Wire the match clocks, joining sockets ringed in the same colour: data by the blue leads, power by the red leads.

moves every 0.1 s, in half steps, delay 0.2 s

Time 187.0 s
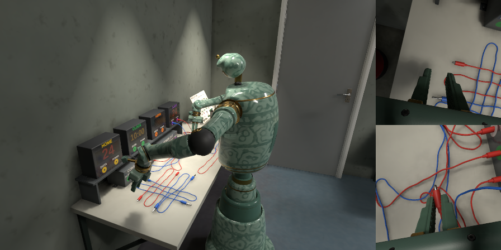C520 R508661647482590460409500541011e588598676 L434658464465592515540500592026e509578419

R483482474500538502500
R483482474500536502500
R483482474500536500500
R481480473500538500500
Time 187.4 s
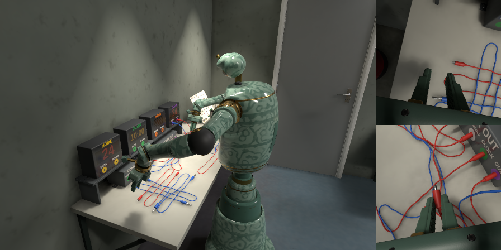C520 R503657642471590467424500565011e589596677 L434657464465592515540500592026e509577419

R483482474500538500500
R483482474500538500500
R483480474500538500500
R483480474500538500500
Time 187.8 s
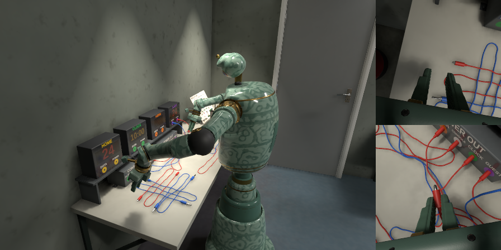C520 R500653636463590476445500583011e587596677 L434658464465592515540500592026e509577419

R481482473500538500500
R479482475500538500500
R473484479500538500500
R464486483500538500500
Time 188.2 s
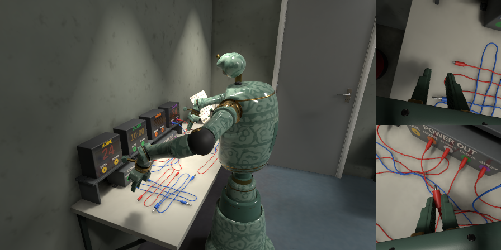C520 R496649630458590487470500595011e580598675 L434658464465592515540500592026e509577419

R452486487500538500500
R444488491500538500500
R438488492500538500500
R436488494500536500500
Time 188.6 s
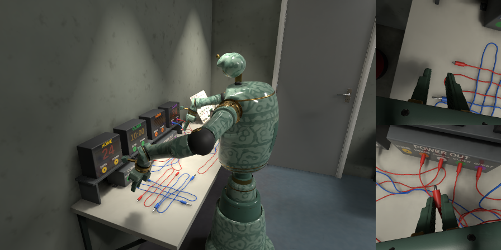C520 R488646626456590499498500600011e569599672 L434658464465592515540500592026e509577419

R436488498500536500500
R434492500500534502500
R436498504502526502500
R440506510502518500500
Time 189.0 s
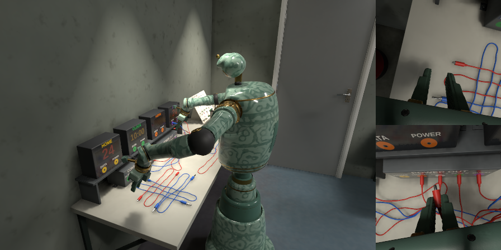C520 R476644625458590509522500598011e553599665 L434658464465592515540500592026e509577419

R450512513500512502500
R462518513
R478520509
R490514506500500500500
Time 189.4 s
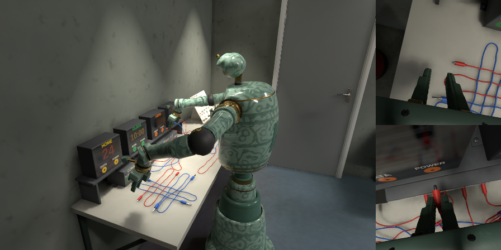C520 R461645627460590518540500592011e543600658 L434658464465592515540500592026e509577419

R496506502
hold
R502500500
hold
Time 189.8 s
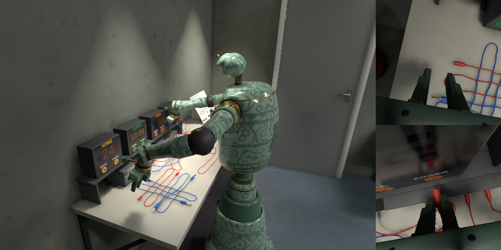C520 R458648628460590518540500591011e542601656 L434658464465592515540500592026e509577419

hold
hold
R500500500
R496500502
R494500502
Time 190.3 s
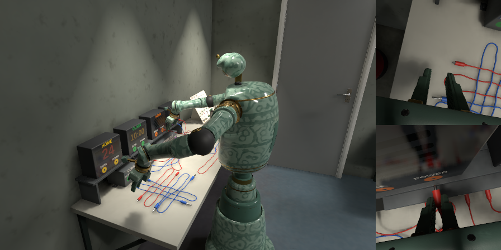C520 R458648628460590518540500592011e542601656 L434658464465592515540500592026e509577419

R492498504
R492498504
R492498504
R492500504
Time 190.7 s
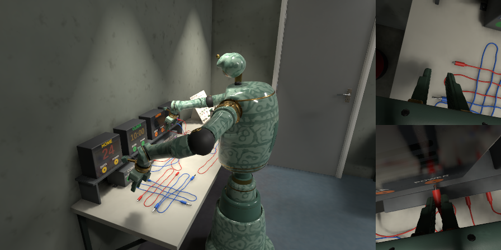C520 R456648629460590518540500592011e541601656 L434658464465592515540500592026e509577419

R492500504
R492498504
R490498506
R488498506
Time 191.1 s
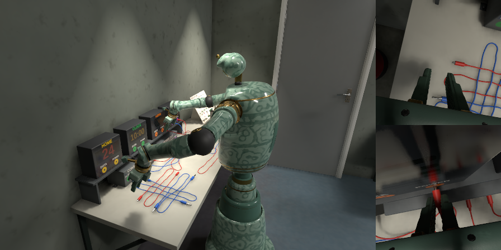C520 R455648629460590518540500592011e540601655 L434658464465592515540500592026e509577419

R486500506
R484500508
R484500508
R484500508
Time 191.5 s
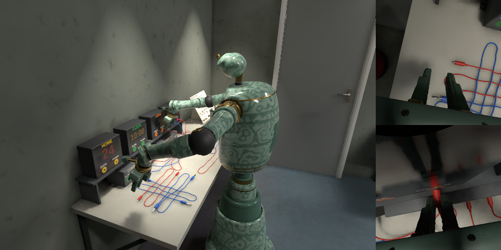C520 R453648630461590517540500591011e539601654 L434657464465592515540500592026e509577419

R480500509
hold
R484500508
R488500508
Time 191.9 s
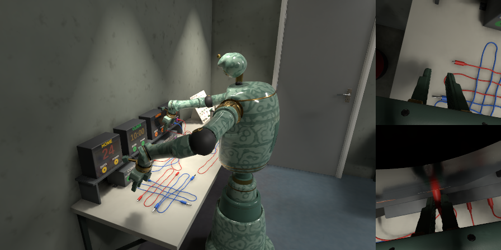C520 R453648630462591517540500591011e538601653 L435657464465592515540500592026e509577419

R492500506
R496498504
R498498502
R502498500
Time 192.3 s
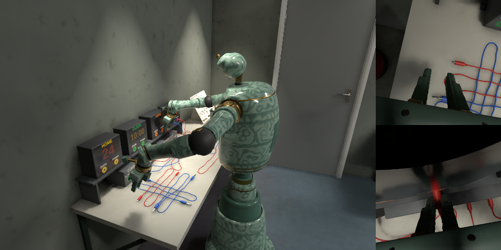C520 R453648630461591517540500591011e538601653 L434657464465592515540500592026e509577419

R504498498
R506498496
hold
hold
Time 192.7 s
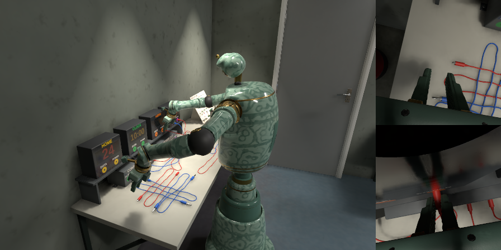C520 R453648630460590518540500592011e539601654 L434658464465592515540500592026e509577419

R502498498500500500515 L510498508500504500500
R500498500 L520496519500510500500
L533494535500518502500
R502494500 L545492551500524502500
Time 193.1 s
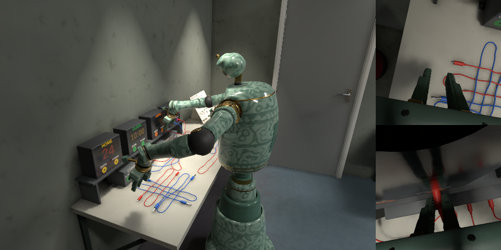C520 R453648630459590518540500592026e539601654 L435657465465592516541500591026e509577419

R508484496 L556490566500530500500
R518472494500502500500 L564490574502536500500
R532464495500504500500e511478522 L568492578502538502500
R548464497500508500500 L568492578502538502500
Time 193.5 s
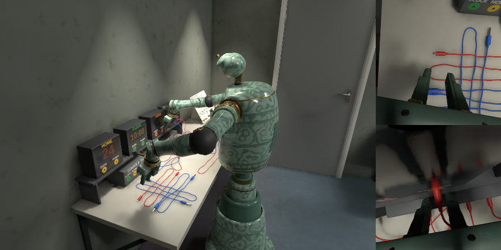C520 R454646630460590518540500591026e539601654 L445656477468592522558500581026e511577419

R568474504500514500500 L568494578502538500500
R586486508500520500500 L568496578502538500500
R600498515500524498500 L568500578500536500500
R608506519500528498500 L568502576500536500500
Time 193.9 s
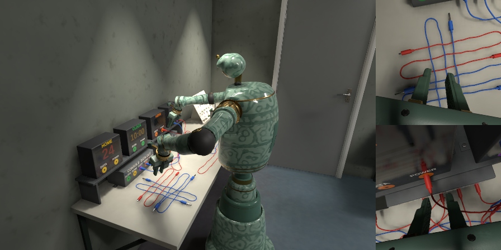C520 R465639630461589521548500588026e544597660 L459655494475592531579500562026e510577419

R609510523500530498500 L568502576502538500500
R609512525500532498500 L568500576502538500500
R605514531500534498500 L568500576502538500500e451524537
R599520537498536498500 L568500576502538500500
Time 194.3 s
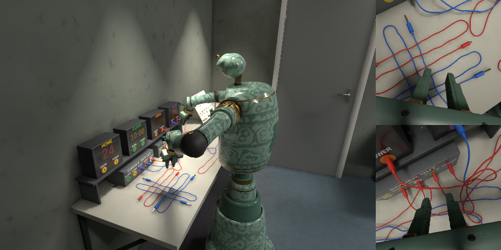C520 R488641634466589529564500577026e556594669 L474655511484591538593501538026e503582423

R593524544500538498500 L566500576502538500500
R589526550500538498500 L568502576502538498500
R587526554500538500500 L568502576502538498500
R587526554500540500500 L568504576500536500500e440538582
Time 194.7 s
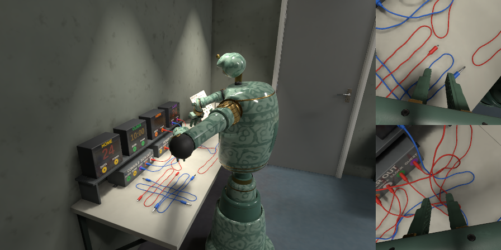C520 R508645643475590536582500557026e570593675 L488655527495591542599501510026e492588432

R587526554500540498500 L568508576502536500500e444536593
R585526552500540498500 L566510574502538500500
R585526552500540498500 L566510574502538500500
R587526550500538498500 L566510574502536500500
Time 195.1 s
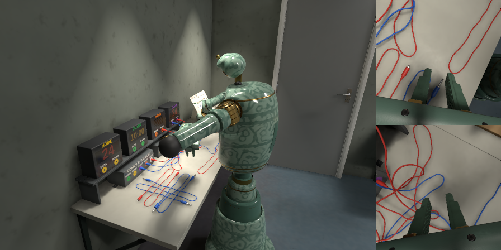C520 R526651654486590542595500531026e586591678 L502657544507590542599500483026e479596450

R589528548500536500500 L560510566502532498500
R591532546500538500500 L551510555500528498500
R595534543500538500500 L537506539500520500500
R595534541500536498500 L523504525502512500500
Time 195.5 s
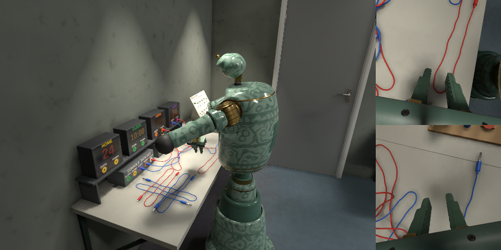C520 R545657665498590543600501503026e603587678 L516659560518590539591500458026e472603471

R589530534500532498500 L510500510502506500500
R575526528500526500500 L502500502
R553518521500520500500
R534512513500514500500
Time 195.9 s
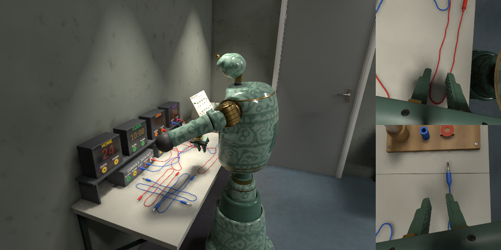C520 R564664674510590542597500478026e617581675 L520660564522590538587500451026e471605481

R516506506
hold
hold
R500498498
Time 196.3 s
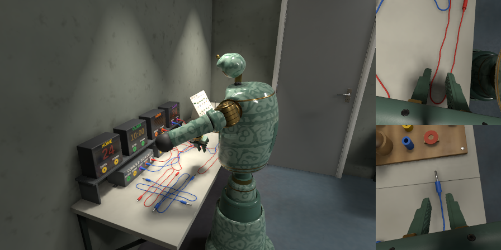C520 R571667677513590541595500469026e621578673 L520660564522590538587500451026e471605481

R500500500
R502510506
R504526512500502500500
R505546520500504500500
R507560526
R505562524500502500500
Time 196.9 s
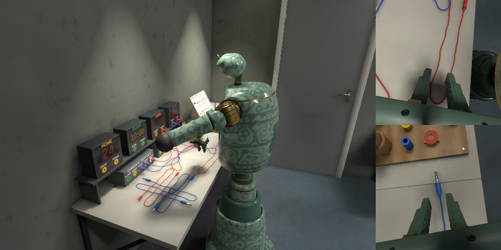C520 R571669678513590541595500469026e620579674 L520660564521590538587500451026e471605481

R506554516
R502538506
R500522500
hold
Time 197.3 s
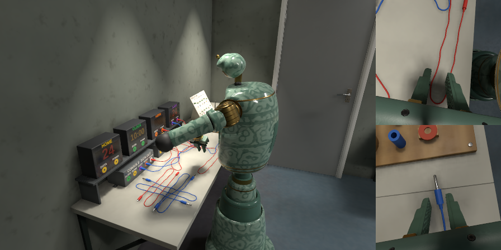C520 R572682683514590541594500467026e616584675 L520660564521590538587500451026e471605481

hold
hold
R500508500
R500514502
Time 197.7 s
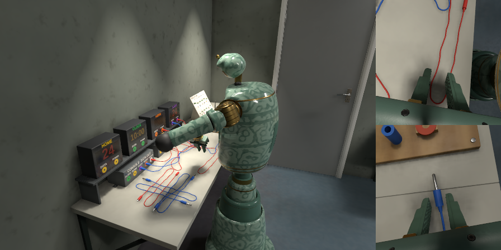C520 R572685683514590541595500467026e614586675 L520660564521590538587500451026e471605481

R502512500
hold
hold
R500498500500500500474
